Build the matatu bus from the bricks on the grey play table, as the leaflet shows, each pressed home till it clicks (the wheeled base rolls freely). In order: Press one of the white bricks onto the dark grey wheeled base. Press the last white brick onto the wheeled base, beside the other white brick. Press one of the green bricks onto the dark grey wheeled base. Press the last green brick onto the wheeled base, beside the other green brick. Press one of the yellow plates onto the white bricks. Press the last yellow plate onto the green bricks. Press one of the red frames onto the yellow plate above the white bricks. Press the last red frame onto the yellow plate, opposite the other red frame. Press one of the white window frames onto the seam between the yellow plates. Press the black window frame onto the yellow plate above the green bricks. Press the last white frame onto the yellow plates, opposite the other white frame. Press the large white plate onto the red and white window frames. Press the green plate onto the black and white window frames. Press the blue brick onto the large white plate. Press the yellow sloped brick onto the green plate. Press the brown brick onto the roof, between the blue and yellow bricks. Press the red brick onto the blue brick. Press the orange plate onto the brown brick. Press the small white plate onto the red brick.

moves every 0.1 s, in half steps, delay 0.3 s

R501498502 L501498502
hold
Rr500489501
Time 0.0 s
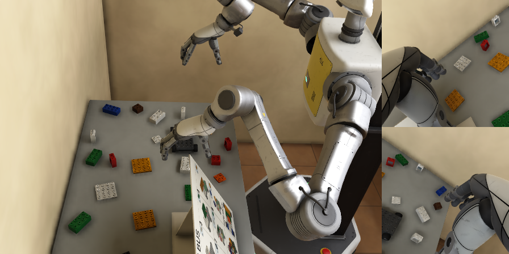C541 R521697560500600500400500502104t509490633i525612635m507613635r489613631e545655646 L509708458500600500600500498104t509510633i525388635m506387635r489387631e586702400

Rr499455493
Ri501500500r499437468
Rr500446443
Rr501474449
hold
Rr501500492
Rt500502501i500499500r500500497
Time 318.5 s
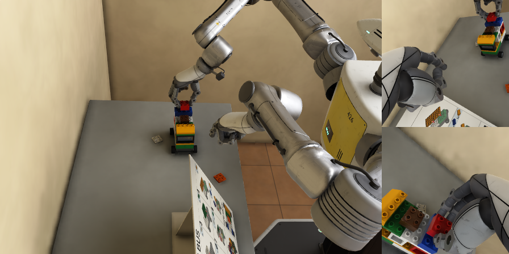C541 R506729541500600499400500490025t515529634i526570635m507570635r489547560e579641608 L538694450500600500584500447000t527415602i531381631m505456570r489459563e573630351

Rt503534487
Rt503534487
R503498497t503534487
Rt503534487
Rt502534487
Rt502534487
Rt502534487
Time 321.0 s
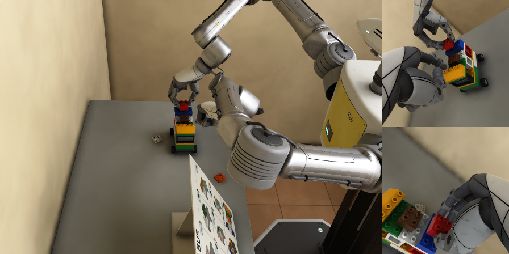C541 R506730542499600499400499490025t515529634i526570635m507570635r489547560e579641607 L524722496478597497547508412000t527415602i531381631m505456570r489459563e542644391

Rt502534487 L506578502495520511500
Rt502534487i497482494 L504566499495516509500
Rt502534487 L504548499496510505500
Rt502534487 L501526496499504504500
Rt502534487 L503508497
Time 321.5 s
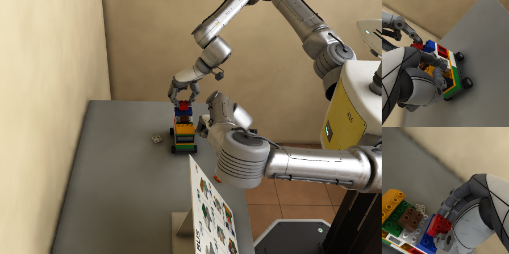C541 R506729541499600500400499490025t515529634i526570635m507570635r489547560e579641607 L524743502468595497526506404000t527415602i531381631m505456570r489459563e537656401

Rt502534487 L503500499
Rt502534487 L503498499500500500500
Rt502534487
R501500498t502534487 L499504497
R501504498t501534487 L495514496
R501506498t501534487 L493522496
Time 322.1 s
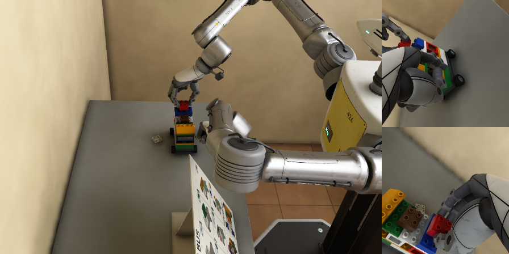C541 R506729541499600499400499490025t515529634i526570635m507570635r489547560e579641608 L524748502466594497523505403000t527415602i531381631m505456570r489459563e536661403

R503504499t501534487 L490524497
R505502497t501534487 L490524497
Rt501534487 L490524497
R503500499501500498500t501534487 L493522496
R499498497t501534487 L497516497
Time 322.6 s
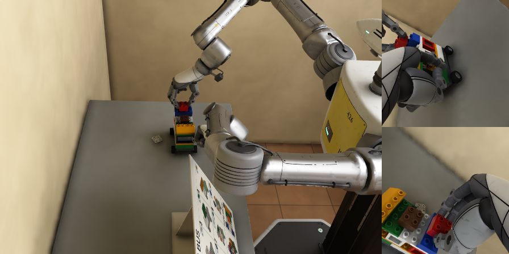C541 R506731542499600500400499490025t515529634i526570635m507570635r489547560e578642607 L522752501466594497523505403000t527415602i531381631m505456570r489459563e535664403

Rt501534487 L499510497
R503498499t501534487 L501510498
R503502499t501534487 L503508499
R503506499t501534487 L503504499
R503512499t501534487
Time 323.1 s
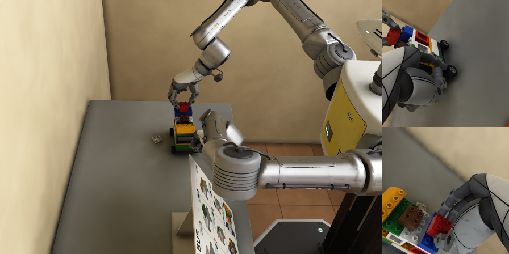C541 R506731541500600500400500490025t515529634i526570635m506570635r489547560e578642607 L520758501466594497523505403000t527415602i531381631m505456570r489459563e535668403

R503516499t501534487
R503518499t501534487 Li501502501
Rt501534487
R503508499t501535487 Li501502501
R503502499t501534487
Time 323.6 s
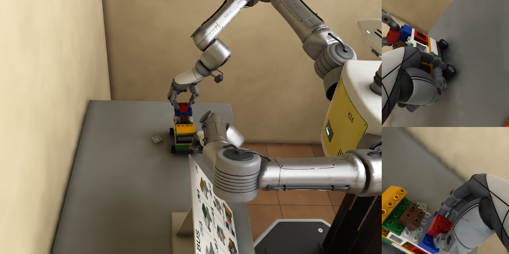C541 R506732541500600500400500490025t515529633i526570635m506570635r489547560e577642607 L520759501466594498523506403000t527415602i531380630m505456570r489459563e535669403

R503498499t501534487
Rt501534487
Rt501535487 Li501503501
Rt501535487
Rt500534487
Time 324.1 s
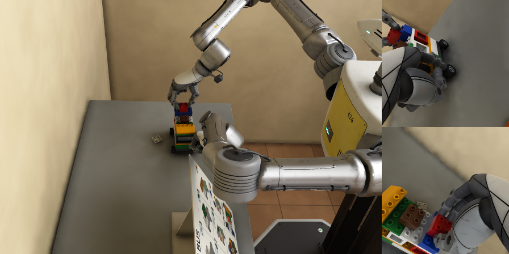C541 R506732542500600500400500490025t515529634i526570635m506570635r489547560e578642607 L520759501466594498523506403000t527415602i531380631m505456570r489459563e535669402

Rt500534487
Rt500535487
Rt500518495i498491498m500491497 Li501503501
Rt500499500i500499500m500499500
Ri500501500m500501500
hold
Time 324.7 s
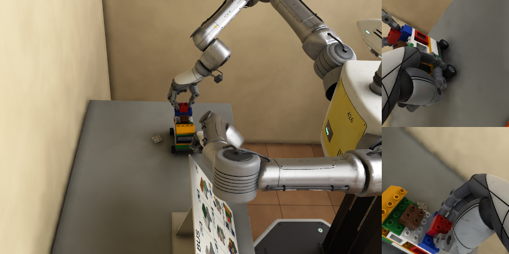C541 R506732541500600500400500490025t515529634i526570635m506570635r489547560e578642607 L520759501466594498523506403000t527415602i531381631m505456570r489459563e535669402

Rt500500499i500501500m500501500
Ri500501500
R503498499t499496500i500505500m500505500 Li501503502
Ri500506500m500506500r500498505
Rt500498501i500504500
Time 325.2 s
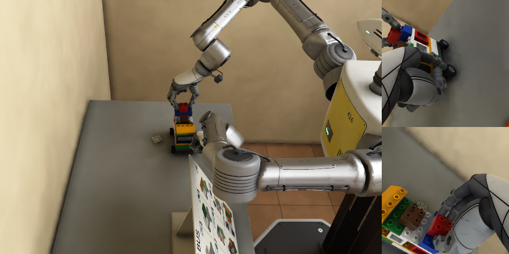C541 R506732541500600500400500490030t515526634i526572635m507572635r489547560e578642607 L520759501466594498523506403000t527415602i531381631m505456570r489459563e535669402

Ri500501500m500501500r500499506
R501488498i500499500r500499506
R503472499t500501500r500499505 Li501505501
R503462499r500498504
R501458496r500499502e509482499 Li501504501
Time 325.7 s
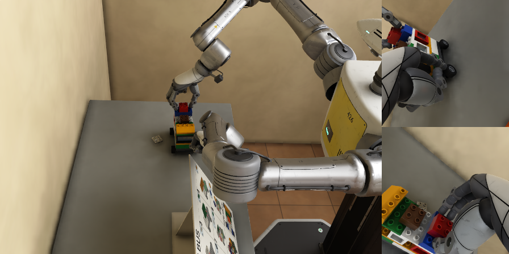C541 R506732542500600500400500490039t514523634i526578635m507578635r489545565e578642607 L520759501466594498523507403000t527415602i531380631m505456570r489459563e535669402

R501466498
hold
R503496499 Li501503501
hold
hold
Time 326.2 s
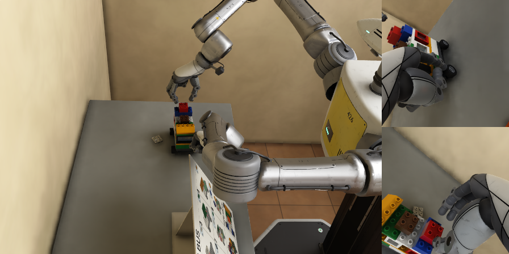C541 R506724541500600500400500490037t514524634i526577635m507577635r489543571e581639608 L520759501466594498523507403000t527415602i531381631m505456570r489459563e535669402

hold
L505492497
L509478499
L518452502
L527434502i500498499
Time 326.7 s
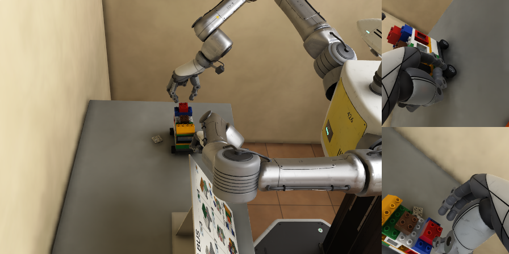C541 R506723541500600500400500490037t514524634i526577635m507577635r489543571e581639608 L520759501466594498523507403000t527415602i531381631m505456570r489459563e535669402

L521442500i499497499
L511456499498502499500
L503452499
L500438500
L503428499
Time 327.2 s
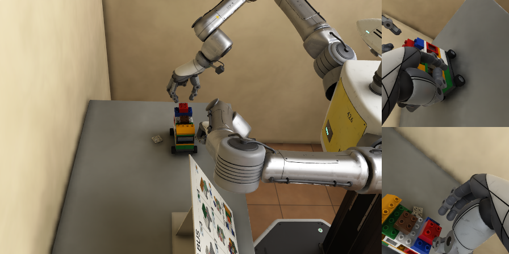C541 R506723541500600500400500490037t514524634i526577635m507577635r489543571e581639608 L524747502466594497523506403000t527415602i532382631m505456570r489459563e536660402

L509426499501500498500
L525438500500500492500
L546456500502500486500
L569480501503500478500
L582502500503500471500
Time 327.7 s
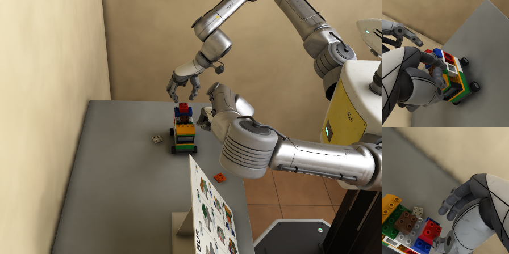C541 R506724541500600500400500490037t514524634i526577635m507577635r489543571e581639608 L524733502466594497522505403000t527415602i531381631m505456570r489459563e539646401

L575530500502500467500
L561550500501500469500
L540552500501500475500
L523538499503500484500
L513520498
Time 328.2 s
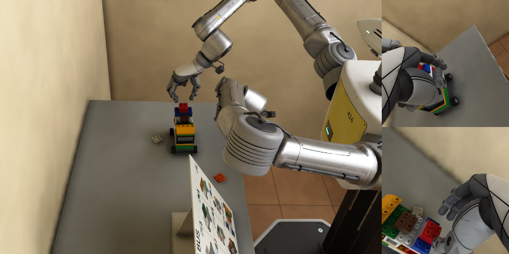C541 R506723541500600500400500490037t514524634i526577635m507577635r489543571e581639608 L542728503487599499523502403000t527415602i531381631m505456570r489459563e540645400

L507506498501500498500
hold
hold
hold
hold
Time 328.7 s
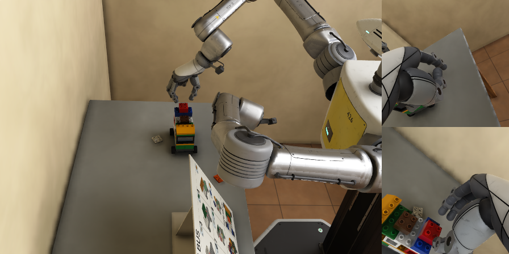C541 R506723541500600500400500490037t514524634i526577635m507577635r489543571e581639608 L549737503500600500523500403000t527415602i531381631m505456570r489459563e537653400

L501498496
hold
L501498496
hold
hold
hold
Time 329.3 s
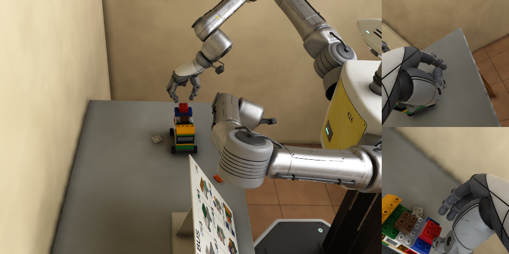C541 R506723541500600500400500490037t514524634i526577635m507577635r489543571e581639608 L548737502500600500523500403000t527415602i531381631m505456570r489459563e538653400

Lt499502502i499500500
Lt496514516i495502502m501500500r500500501
Lt489549533i490504503m501500502r500499503
Lt484578531i490506503m501498505r500499505
Lt487572517i492506502m500496508r500498506
Lt491552500i494504501m500497507
Lt496526495m500498505r500498503
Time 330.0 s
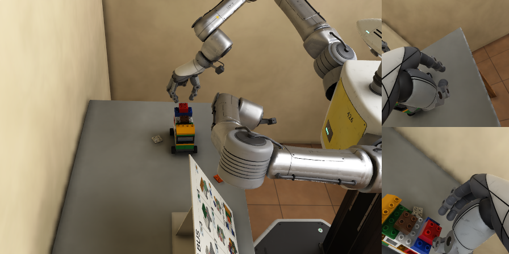C541 R506723541500600500400500490037t514524634i526577635m507577635r489543571e581639608 L548737502500600500523500403005t520441627i524383633m506456571r489459565e538653399

Li498500500
hold
R503494505500502500500 L502504494500498500500t501497500i500503501
R500488519500506500500 L497512489500494500500t501492501i500506501e499504496
R500478540501512503500 L491526476500486500500t502489501i500509501
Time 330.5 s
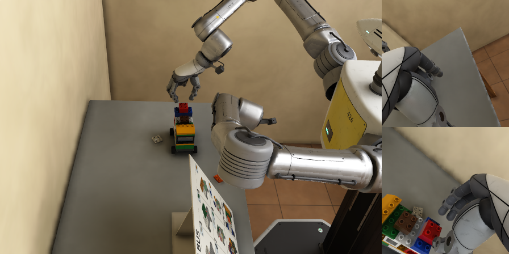C541 R506723541500600500400500490037t514524634i526577635m507577635r489543571e581639608 L548737502500600500523500403072t509509633i516388634m506453580r489457571e538653399

R499466563501518503500 L482542463500476500500t502489500i500510500
R499456577500524500500 L479552454500472500500t502489499i500510500
R499454584501526498500 L476556451499470502500t502489495i500510497
R500454588500526500500 L478558456499470502500t503490492i500511493
R499452590502526501500 L482558463500476500500t503490490i500511490
